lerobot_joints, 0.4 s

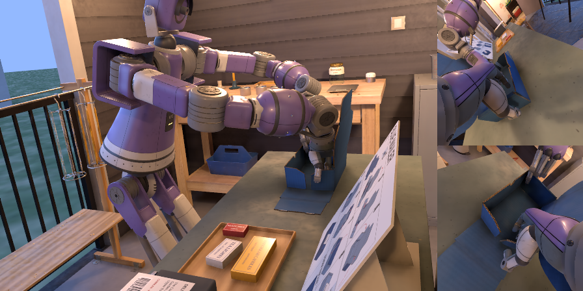R joints 95 22 -86 62 97 -71 -63, 550 -71 27, 3 -26 -97, -15 95 -26, 30, tips 16 16 107, 16 78 107, 6 43 74, -10 40 66. L joints 94 56 -90 99 110 -44 -64, 482 143 61, 17 -8 -98, -2 100 -9, 37, tips 15 -11 124, 15 -82 125, 6 -43 74, -10 -40 66. Torso joints 468. Base. Camera 763 -1093 468, -43 86 -28, 90 41 -11
{"right_j1.pos": 94.9, "right_j2.pos": 22.0, "right_j3.pos": -85.6, "right_j4.pos": 62.5, "right_j5.pos": 97.1, "right_j6.pos": -70.7, "right_j7.pos": -62.5, "right_grip.pos": 31, "right_thumb_x.pos": 15.7, "right_thumb_y.pos": 15.7, "right_thumb_z.pos": 107.1, "right_index_x.pos": 16.0, "right_index_y.pos": 77.8, "right_index_z.pos": 107.4, "right_middle_x.pos": 6.5, "right_middle_y.pos": 43.3, "right_middle_z.pos": 74.5, "right_ring_x.pos": -9.8, "right_ring_y.pos": 39.9, "right_ring_z.pos": 66.0, "left_j1.pos": 93.6, "left_j2.pos": 56.5, "left_j3.pos": -89.6, "left_j4.pos": 99.1, "left_j5.pos": 110.1, "left_j6.pos": -44.1, "left_j7.pos": -64.5, "left_grip.pos": 39, "left_thumb_x.pos": 14.7, "left_thumb_y.pos": -10.8, "left_thumb_z.pos": 124.4, "left_index_x.pos": 14.6, "left_index_y.pos": -82.4, "left_index_z.pos": 125.5, "left_middle_x.pos": 6.5, "left_middle_y.pos": -43.5, "left_middle_z.pos": 74.2, "left_ring_x.pos": -9.8, "left_ring_y.pos": -39.9, "left_ring_z.pos": 65.6, "t1.pos": 468.0, "forward.pos": 0.0, "left.pos": 0.0, "turn_left.pos": 0.0}

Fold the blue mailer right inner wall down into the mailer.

{"right_j1.pos": 95.6, "right_j2.pos": 34.5, "right_j3.pos": -82.2, "right_j4.pos": 73.5, "right_j5.pos": 102.4, "right_j6.pos": -67.5, "right_j7.pos": -58.5, "right_grip.pos": 31, "right_thumb_x.pos": 15.6, "right_thumb_y.pos": 15.7, "right_thumb_z.pos": 107.0, "right_index_x.pos": 15.7, "right_index_y.pos": 77.4, "right_index_z.pos": 107.4, "right_middle_x.pos": 6.5, "right_middle_y.pos": 43.3, "right_middle_z.pos": 74.6, "right_ring_x.pos": -9.8, "right_ring_y.pos": 39.9, "right_ring_z.pos": 66.1, "left_j1.pos": 102.1, "left_j2.pos": 52.8, "left_j3.pos": -91.6, "left_j4.pos": 101.1, "left_j5.pos": 104.3, "left_j6.pos": -45.6, "left_j7.pos": -48.6, "left_grip.pos": 39, "left_thumb_x.pos": 14.4, "left_thumb_y.pos": -10.6, "left_thumb_z.pos": 124.4, "left_index_x.pos": 14.7, "left_index_y.pos": -82.6, "left_index_z.pos": 125.5, "left_middle_x.pos": 5.7, "left_middle_y.pos": -43.4, "left_middle_z.pos": 73.5, "left_ring_x.pos": -9.8, "left_ring_y.pos": -39.9, "left_ring_z.pos": 65.7, "t1.pos": 468.4, "forward.pos": 0.0, "left.pos": 0.0, "turn_left.pos": 0.0}
